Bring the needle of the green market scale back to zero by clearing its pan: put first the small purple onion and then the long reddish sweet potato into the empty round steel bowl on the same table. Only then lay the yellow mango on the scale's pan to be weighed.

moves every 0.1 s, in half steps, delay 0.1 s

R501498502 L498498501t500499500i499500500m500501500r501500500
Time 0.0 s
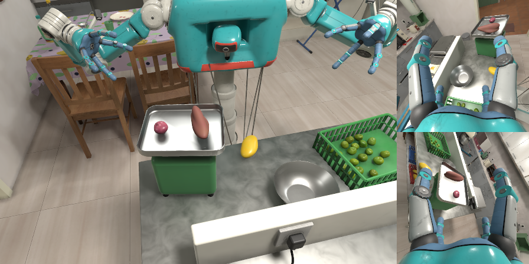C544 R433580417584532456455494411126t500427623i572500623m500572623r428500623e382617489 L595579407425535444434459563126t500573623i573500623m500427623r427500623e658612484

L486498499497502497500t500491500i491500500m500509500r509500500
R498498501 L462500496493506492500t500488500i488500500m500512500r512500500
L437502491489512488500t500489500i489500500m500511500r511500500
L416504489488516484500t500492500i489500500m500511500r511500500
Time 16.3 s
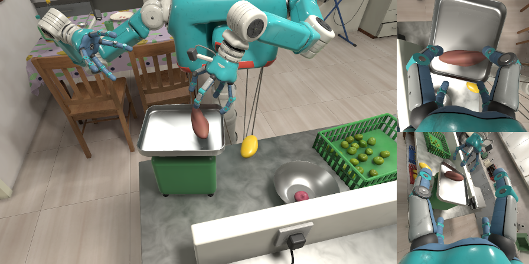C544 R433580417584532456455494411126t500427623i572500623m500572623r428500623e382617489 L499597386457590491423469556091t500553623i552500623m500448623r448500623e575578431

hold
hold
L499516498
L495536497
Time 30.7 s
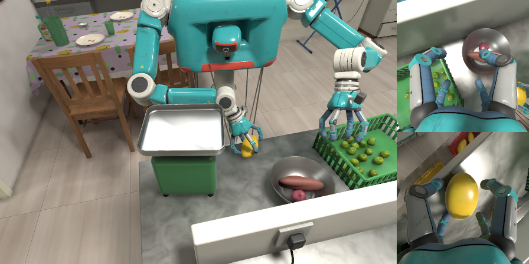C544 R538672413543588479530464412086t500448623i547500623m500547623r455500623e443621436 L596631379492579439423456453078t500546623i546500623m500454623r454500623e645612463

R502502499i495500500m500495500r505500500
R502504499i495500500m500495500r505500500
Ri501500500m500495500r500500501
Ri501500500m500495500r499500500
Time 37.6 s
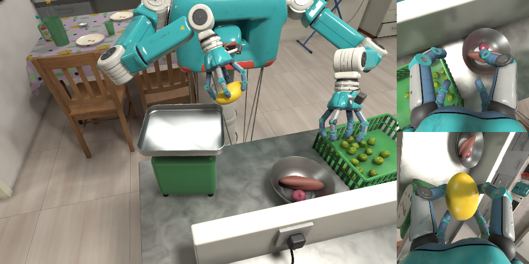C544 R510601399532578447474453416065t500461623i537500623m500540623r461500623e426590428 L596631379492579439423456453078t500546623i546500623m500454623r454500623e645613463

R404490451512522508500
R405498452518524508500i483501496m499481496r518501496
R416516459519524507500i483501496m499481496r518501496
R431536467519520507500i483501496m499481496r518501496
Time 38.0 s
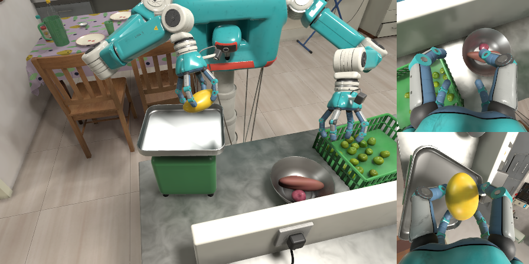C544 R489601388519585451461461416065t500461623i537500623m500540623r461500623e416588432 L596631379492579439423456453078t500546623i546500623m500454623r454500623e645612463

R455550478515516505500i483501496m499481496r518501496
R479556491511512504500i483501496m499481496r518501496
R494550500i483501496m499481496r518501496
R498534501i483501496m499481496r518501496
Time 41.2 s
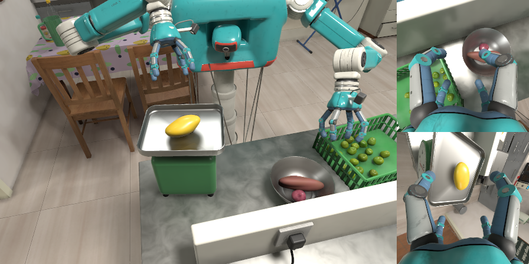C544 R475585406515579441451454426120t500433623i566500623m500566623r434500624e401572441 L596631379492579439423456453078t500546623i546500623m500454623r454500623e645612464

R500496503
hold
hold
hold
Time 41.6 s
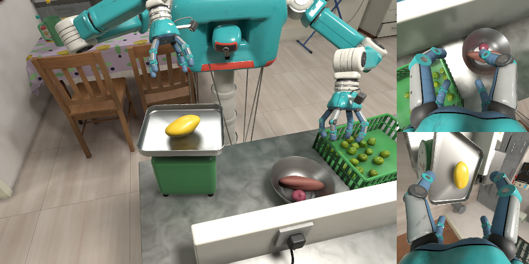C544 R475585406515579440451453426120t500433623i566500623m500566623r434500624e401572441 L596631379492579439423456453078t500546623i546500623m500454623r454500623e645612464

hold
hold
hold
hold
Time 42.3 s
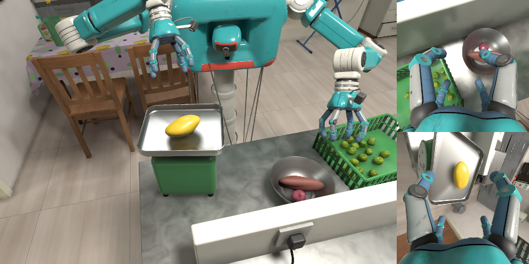C544 R475585406515579440451453426120t500433623i566500623m500566623r434500624e401572441 L596631379492579439423456453078t500546623i546500623m500454623r454500623e645612464

done
